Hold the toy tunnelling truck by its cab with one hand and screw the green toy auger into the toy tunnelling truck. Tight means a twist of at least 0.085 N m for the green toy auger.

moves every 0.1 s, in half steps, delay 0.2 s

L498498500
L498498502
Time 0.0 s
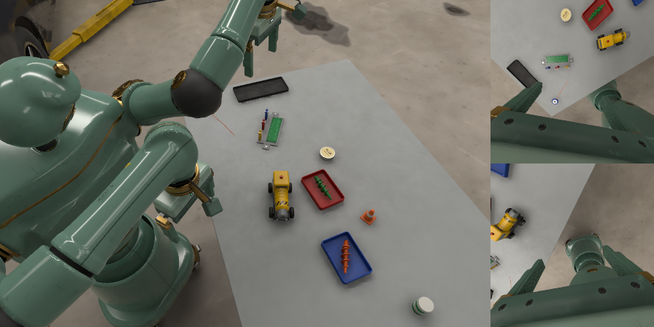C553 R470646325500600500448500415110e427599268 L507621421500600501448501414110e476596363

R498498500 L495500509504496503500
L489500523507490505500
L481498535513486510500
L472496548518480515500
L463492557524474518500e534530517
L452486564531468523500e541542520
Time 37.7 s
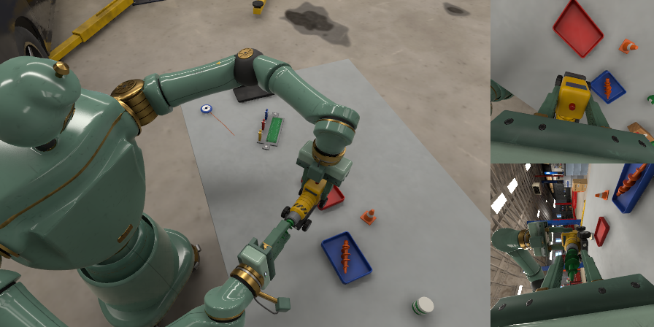C553 R520666327561508579511598482034e421677258 L539669353494600493579501439045e500621416

hold
R498500500500500502495
hold
R500498500500500500495
hold
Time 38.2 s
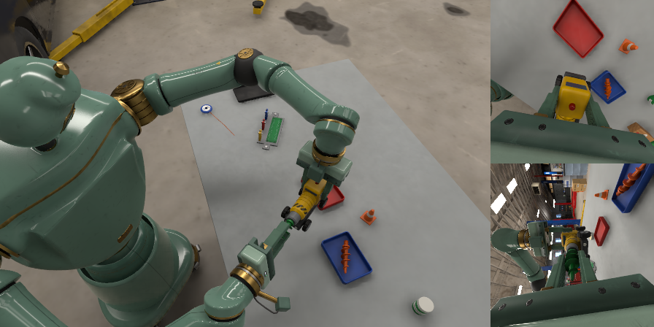C553 R520666327561509579510598482024e421677258 L539669353494600494579501439045e500621416

R498498500500500500495
R498498502505500505500
R498498502529504535500
R498498502552506569500
R500498500562508582500
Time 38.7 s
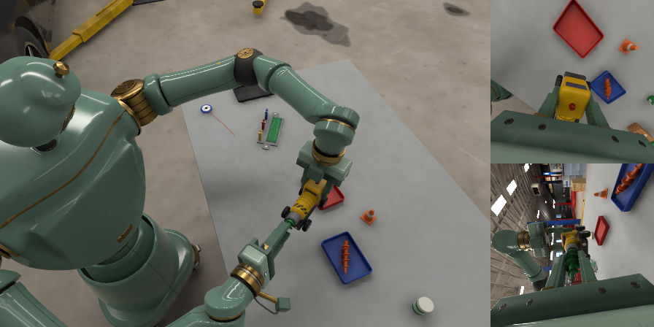C553 R520666327561508579505599486023e421677258 L539669353494600494579501439045e500621416

R500498500564508584500
R500498502564508586500
R498498502566508587505
R498498502564510584500
R498498502564508584500
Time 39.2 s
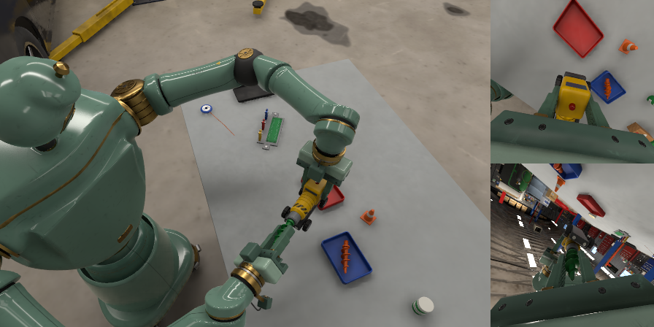C553 R520666327560509579436564542023e421676257 L539669353494600493579501439045e500621416

R500498500564508584500
R500500500564508586500
R500498502564508586500
R498498502564508584500
R498498502564508586500
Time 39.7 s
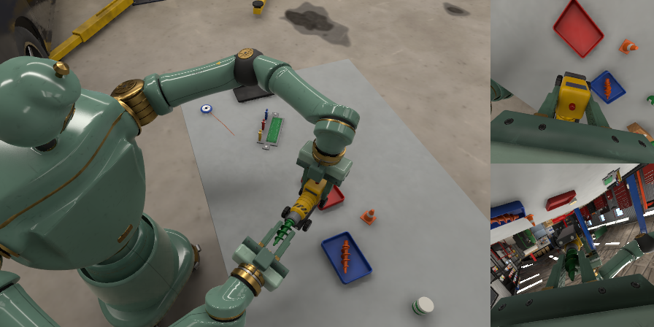C553 R520666327560508579426468559023e422673255 L539669353494600493579501439045e500621416

R498498500564508586500
R500498500564508584500
R500498502564508584500
R498498502564508586500
R498498502564508584500
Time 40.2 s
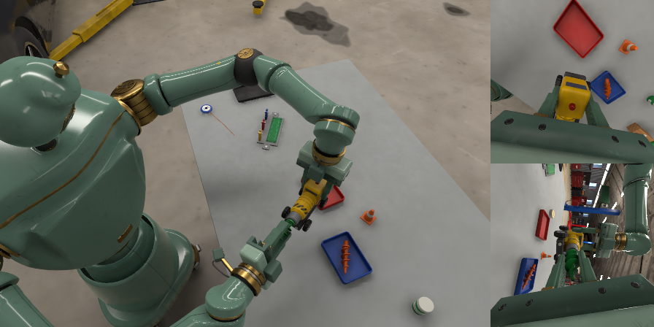C553 R520666327561508579488403519023e422669253 L539669353494600494580501439045e500621416

R498498500564508584500
R500498500564508584500
R500498502564508584500
R498498502564508584500
R498498502566508587500
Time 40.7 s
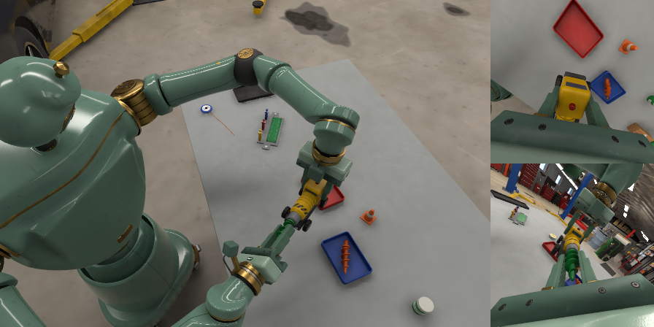C553 R520666327561508579561432460023e423663250 L539669353494600494579501439045e500621416

R500498500564508584500
R500498500564508584500
R500500502564508584500
R498498502562508582500
R498498502564508584500
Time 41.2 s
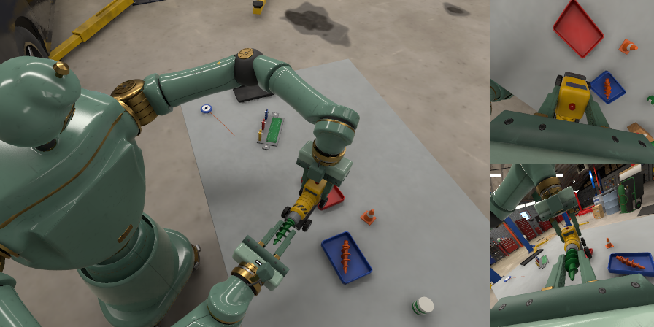C553 R520666327561508579575527439023e424656249 L539669353494600494579501439045e500621416

R498498502564508584500
R500500502562506582500 L498498500498500500500
R500500502556506573500
R498498502544506559500
R497496504530504541500
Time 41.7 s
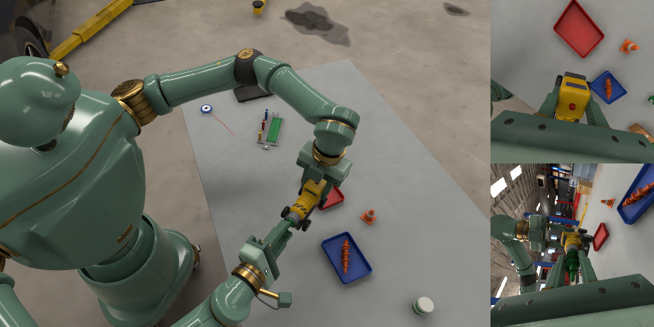C553 R521666327561508579519595476024e425650248 L539669353494600494579501439045e500621416

R498498502519502523500
R498498502509500509500
hold
L500496500
hold
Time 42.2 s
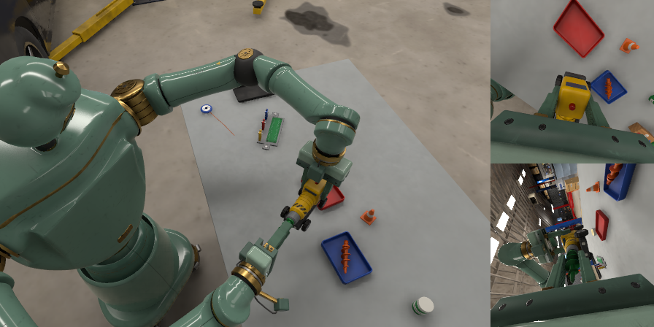C553 R520666327561508579492600496023e426647248 L539669353493600494579501438045e500621416

R498498502502500502524
hold
hold
hold
R498500498 L500498502
R488498486 L505498509
